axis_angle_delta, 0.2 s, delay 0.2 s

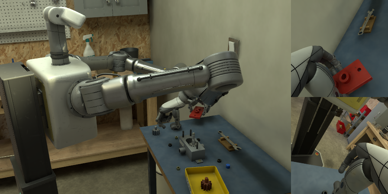R 444 -135 98, -4 3 -100, -72 69 5, 10, tips 17 32 122, 18 70 124, 7 47 80, -11 43 71. L 729 -21 58, 0 0 -100, -54 84 0, 51, tips 13 -16 134, 26 -83 135, 6 -83 135, -11 -46 60. Base. Camera -232 -1016 692, 50 78 -37, 83 -55 -4

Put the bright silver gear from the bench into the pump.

right position: 1.9 9.8 -0.1; rotation: 0.07 -0.04 -1.00 8.8; gripper: 1.1; thumb: 0.0 0.0 0.0; index: 0.0 0.0 0.0; middle: 0.0 0.0 0.0; ring: 0.0 0.0 -0.1
left position: 0.0 0.0 0.1; gripper: 3.6; thumb: 0.0 -1.8 -0.3; index: -0.1 0.9 -0.2; middle: 0.0 0.9 -0.2; ring: 0.0 0.1 0.0
base: 0.0 0.0 0.0
